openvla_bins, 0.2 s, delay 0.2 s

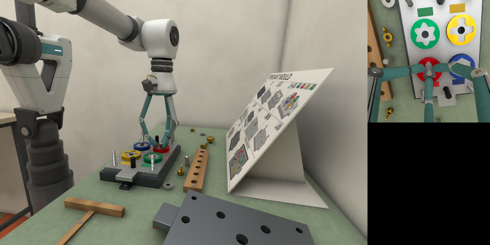R -66 61 537, -4 97 24, -67 -20 71, 19, tips 0 -16 199, 13 8 199, -14 8 199. Base. Camera 1066, 2 -97 -24

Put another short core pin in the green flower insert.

128 123 127 128 128 128 43 128 128 128 129 129 129 128 128 128 128 128 128
